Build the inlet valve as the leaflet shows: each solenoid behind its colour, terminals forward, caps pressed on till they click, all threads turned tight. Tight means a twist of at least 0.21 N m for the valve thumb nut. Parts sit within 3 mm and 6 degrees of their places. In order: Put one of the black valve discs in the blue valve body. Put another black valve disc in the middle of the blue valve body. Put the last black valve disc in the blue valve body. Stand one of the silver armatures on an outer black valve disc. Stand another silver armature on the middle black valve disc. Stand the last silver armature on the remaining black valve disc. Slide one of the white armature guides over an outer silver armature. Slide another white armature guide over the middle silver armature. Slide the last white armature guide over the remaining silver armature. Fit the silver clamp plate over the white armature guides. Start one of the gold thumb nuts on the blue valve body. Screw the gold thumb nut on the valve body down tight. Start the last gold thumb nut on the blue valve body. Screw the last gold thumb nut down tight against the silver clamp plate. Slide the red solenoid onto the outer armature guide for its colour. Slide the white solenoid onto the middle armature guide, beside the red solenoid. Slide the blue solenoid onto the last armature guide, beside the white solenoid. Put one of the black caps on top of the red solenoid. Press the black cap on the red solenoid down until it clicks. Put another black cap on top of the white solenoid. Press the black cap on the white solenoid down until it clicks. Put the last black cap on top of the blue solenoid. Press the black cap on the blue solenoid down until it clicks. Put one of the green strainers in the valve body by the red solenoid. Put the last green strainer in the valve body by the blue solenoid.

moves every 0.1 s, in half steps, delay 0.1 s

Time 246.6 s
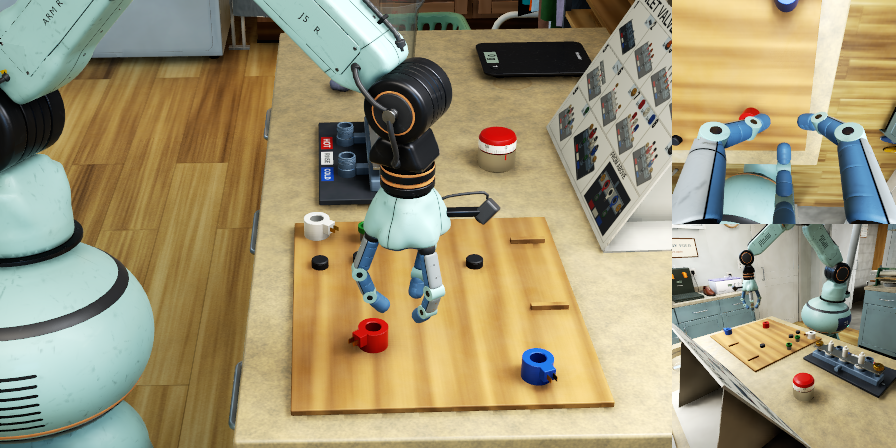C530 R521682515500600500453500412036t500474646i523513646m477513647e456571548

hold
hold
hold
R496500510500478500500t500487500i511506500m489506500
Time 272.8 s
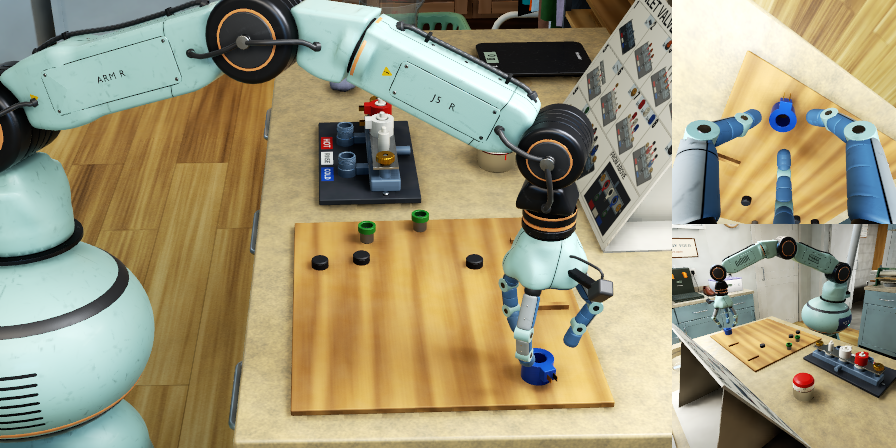C530 R561697515500600500400500497056t500464646i531518647m468518647e482609542

R500530500t500504500i495497500m504498500
R500520500t500504500i495497500m504498500
R500508500t500504500i495497500m504498500
R500504500t500504500i495497500m504498500
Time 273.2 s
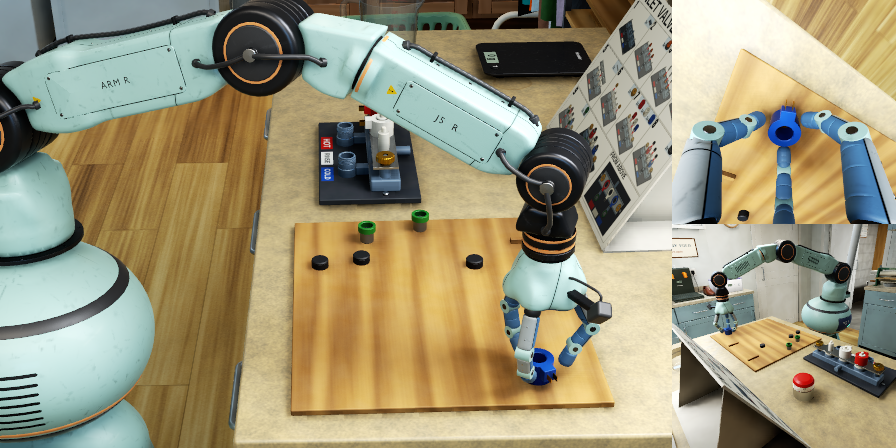C530 R561704515500600500400500497046t500468646i526515647m473515647e483612542

Rt500504500i495497500m504498500
Rt500504500i495497499m504498500
Rt500504500i495497499m504498500
Rt500504500i499499499m504498500
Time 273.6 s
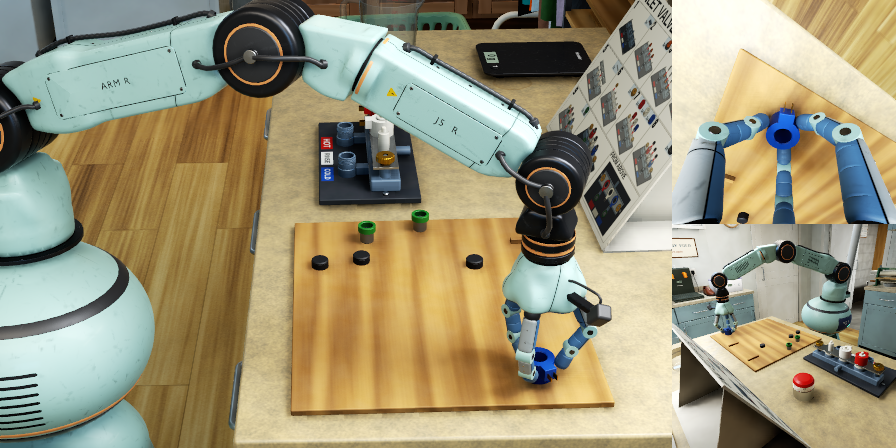C530 R561704515500600500400500497035t500473646i520512647m477513647e483613542

R500496500t500502499i495497498m504498498
R500482500t500507497i489494495m510494495
R500464503t500508496i487492494m512493494
R494446517500494500500m511494495
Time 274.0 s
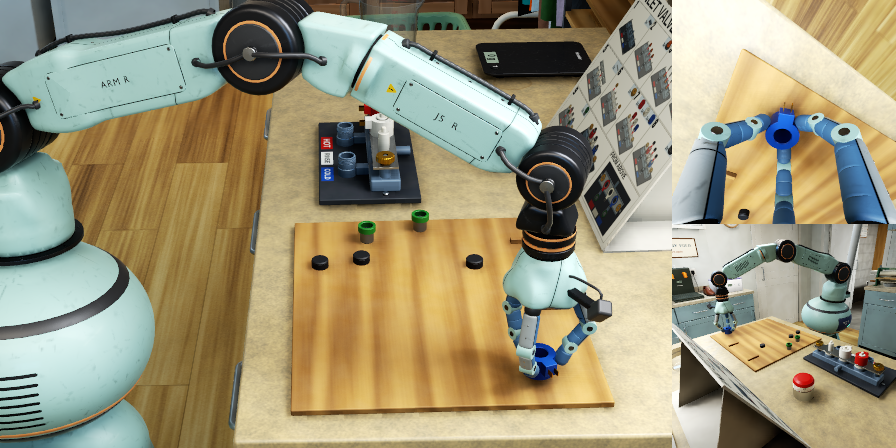C530 R561702515500600500400500497032t500474646i519511646m478512646e483612542

R487436538500484500500t500509497m512494495
R479442564500464500500t500510496i486492493m513493494
R475456582501446501500t500511496i484491492m515492493
R476472581501438501500t500512496
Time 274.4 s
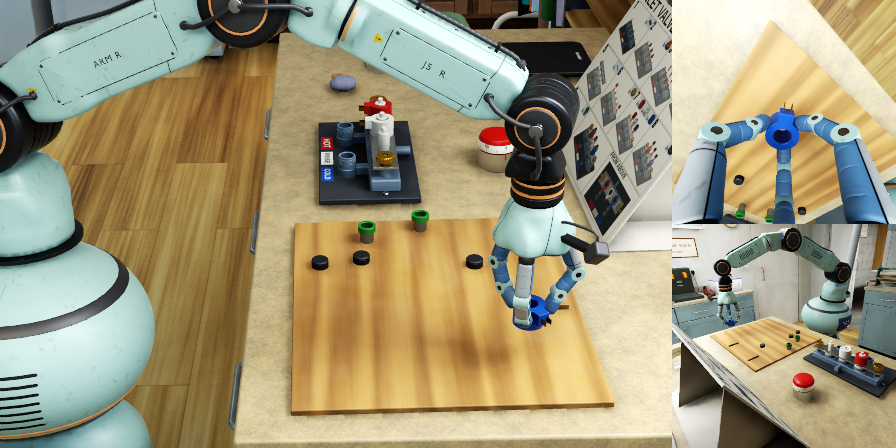C530 R558689526500600500403500477032t500475646i519511646m479512646e479600547

R479482572500434500500
R480488562500432500500m516492493
R480488559499432501500
R482490561500434500500
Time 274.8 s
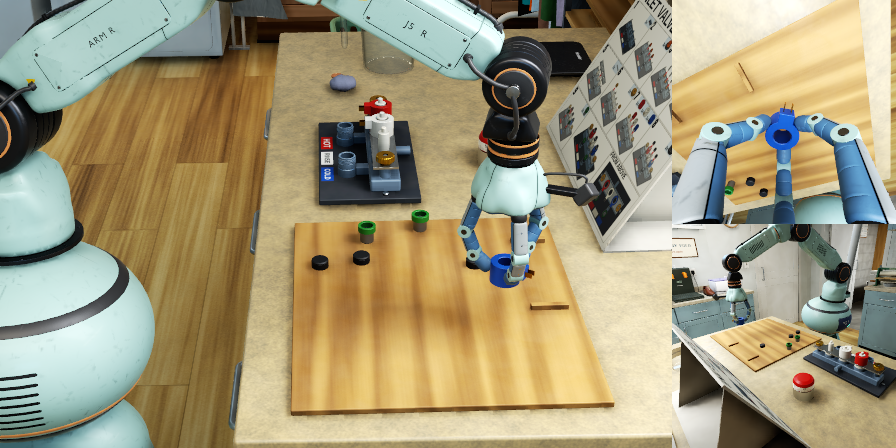C530 R553686541500600500426500433031t500475646i519511646m479512646e474590557

R482488561501432501500
R482488558500432500500
R483490557500434500500
R482488558500434500500
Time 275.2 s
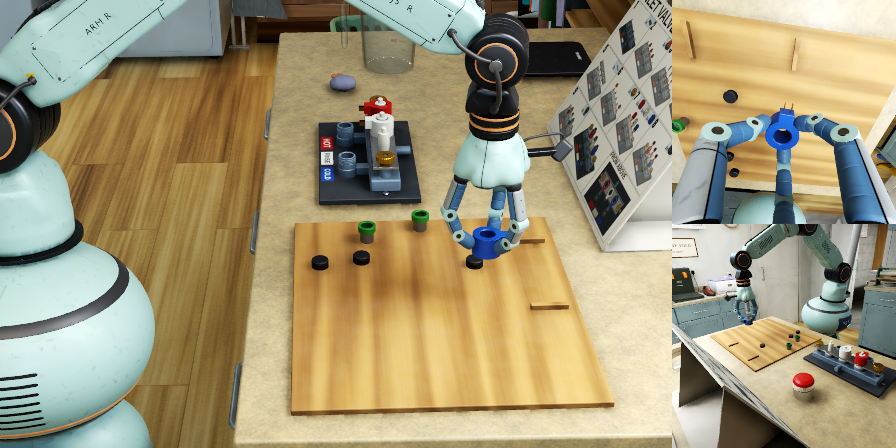C530 R549683554501600500469500405031t500475646i519511646m479512646e471585564

R482488558500434500500
R482488558500434500500
R483488559501434501500
R482490561500434503500
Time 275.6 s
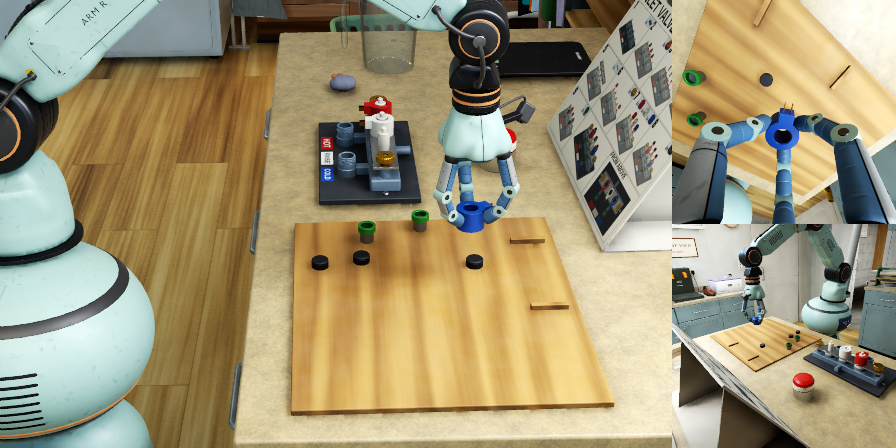C530 R545681567500600500520500402031t500475646i519511646m479512646e467580571

R483488559500434500500
R482488558500432500500
R482488558500434500500
R482490558500434500500
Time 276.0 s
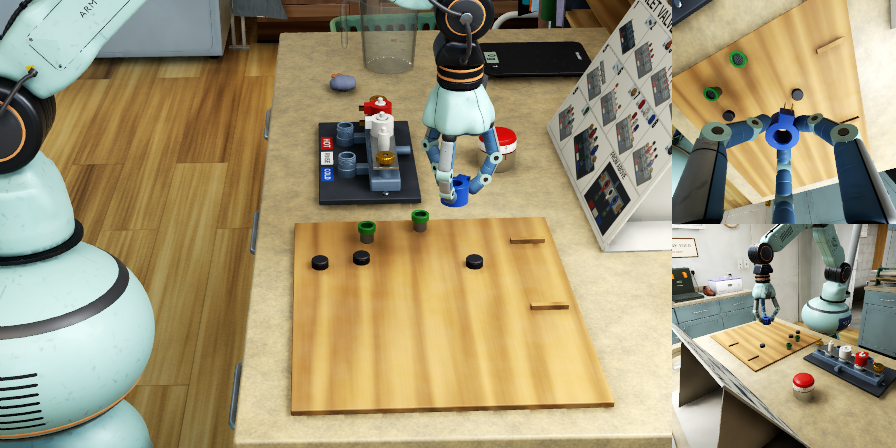C530 R541678580500600500565500424031t500475646i519511646m479512646e463577577

R480490559500432500500
R480488559500432500500
R482488558501432501500
R483488559501434501500
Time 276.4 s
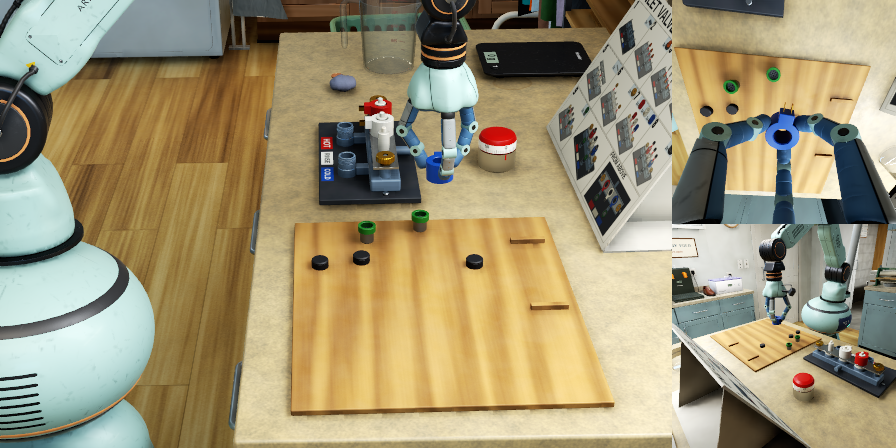C530 R537676593500600500594500467031t500475646i519511646m479512646e459575583

R483490559500434500500
R482490558500434500500
R480488559500432500500
R482488558500434500500
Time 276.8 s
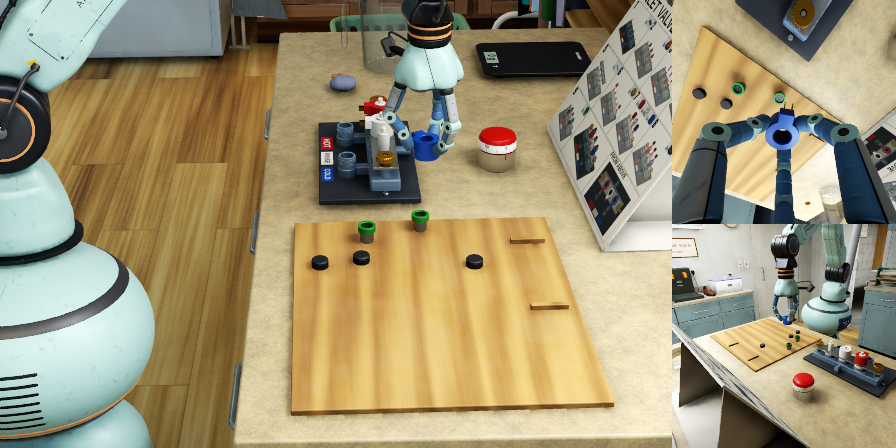C530 R533674606500600500599500517031t500475646i519511646m479512646e456574588

R482488558500434500500
R483488559500434500500
R482488561500434500500
R479488569501432501500
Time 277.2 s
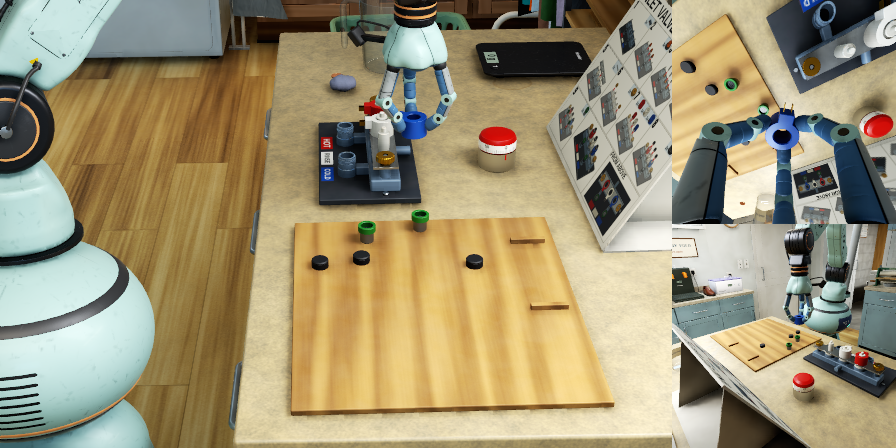C530 R529671619500600500578500563031t500475646i519511646m479512646e453574593

R476488578501434501500
R473490589500444500500
R469498596500456500500
R473520581501472499500
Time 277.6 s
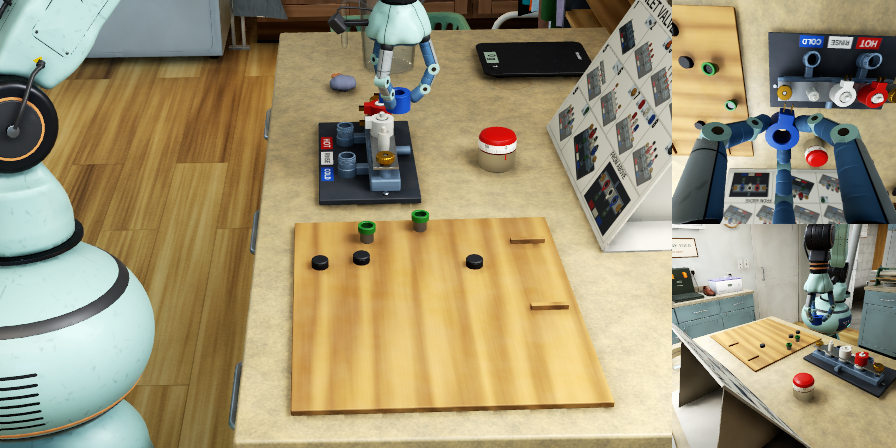C530 R523669637500600500542500591031t500475646i519511646m479512646e450575600

R483542554501488499500
R492546528
R500536508
R500522500
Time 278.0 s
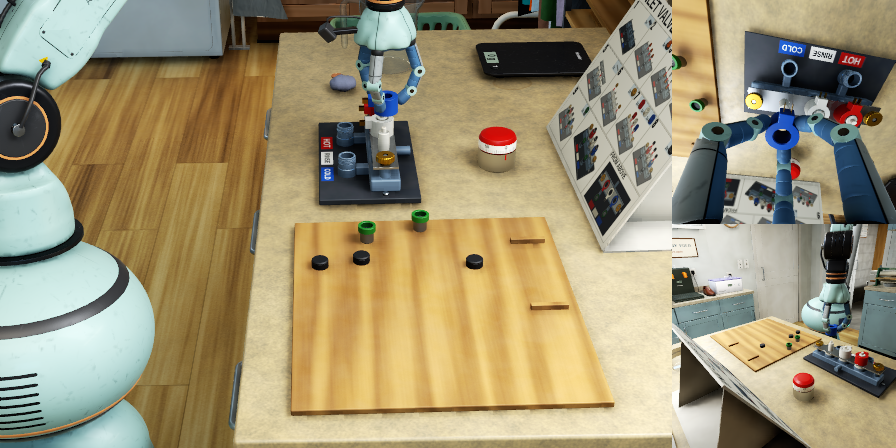C530 R520677648500600500533500594031t500475646i519511646m479512646e451579606

hold
hold
R500500500
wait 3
R497512500500496500500
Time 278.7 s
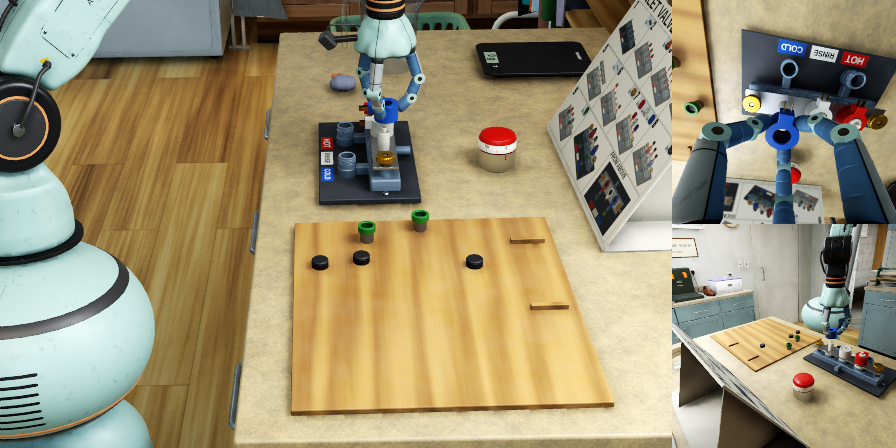C530 R520679647500600500533500594031t500475646i519511646m479512646e451580607

R494526500500494500500t500512494m515492493
R496534501
R499536501
R500536500
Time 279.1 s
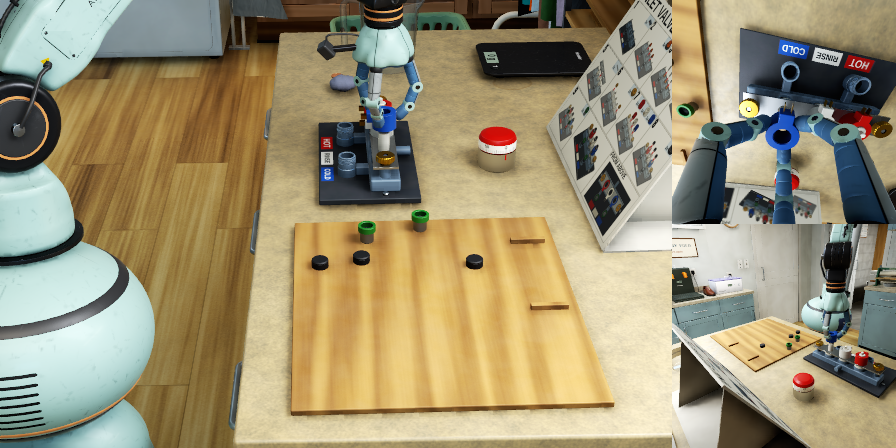C530 R519685648500600500531500595031t500475645i519511646m479512646e453582608

R500534500
R500528500
R499522499
R499512499
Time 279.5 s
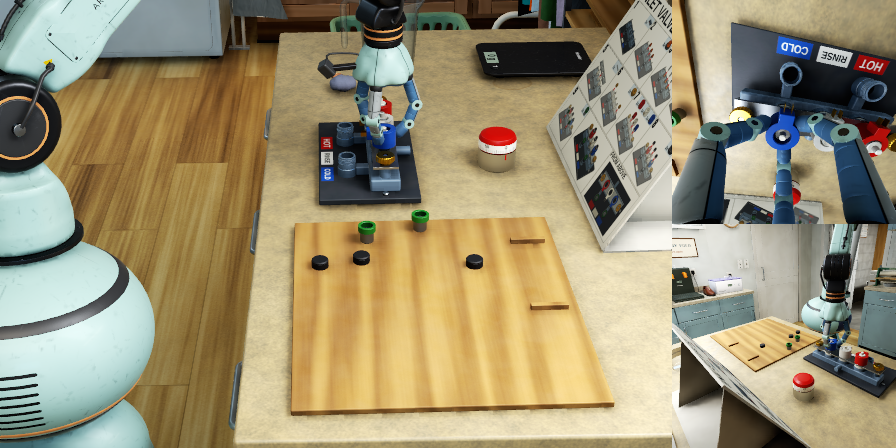C530 R519691648500600500531500595031t500475645i519511646m479512646e454584609

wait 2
Rt500506498i492495497m508496497
Rt500499500i500499500m501500500
Rt500498500i502501500m498501500
Rt500496500i504502500m497502500
Rt500493501i509505500m494503500
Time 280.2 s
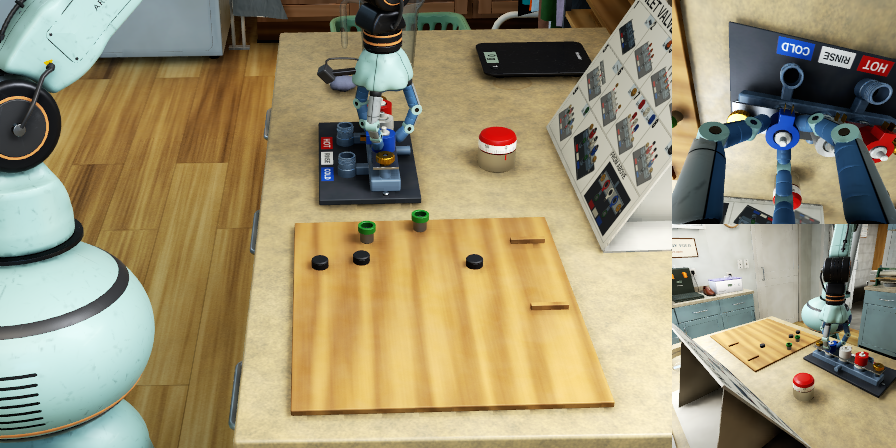C530 R519692648500600500531500595034t500474645i520512647m477513646e454584609

R500498500t500493501i509505500m494504500
R500484500t500497501i506503500m496502500
R500470500t500499500
R500464500
